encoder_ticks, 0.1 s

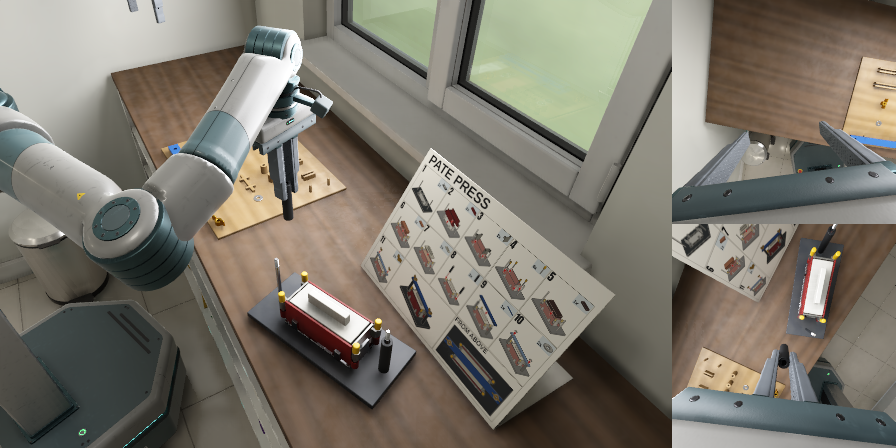R joints 87 92 -68 111 -83 108 -72, 401 -593 237, 1 0 -100, -100 -2 0, 19. L joints 109 37 -94 81 104 -99 45, 675 256 292, 0 0 -100, 0 -100 0, 128. Torso joints 660. Base. Camera -72 -1119 795, 56 48 -68, 65 -76 0
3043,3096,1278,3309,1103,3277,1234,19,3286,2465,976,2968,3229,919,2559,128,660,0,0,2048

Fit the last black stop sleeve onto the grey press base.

3086,3193,1256,3337,1120,3299,1169,0,3286,2464,976,2967,3229,919,2558,128,660,0,0,2048
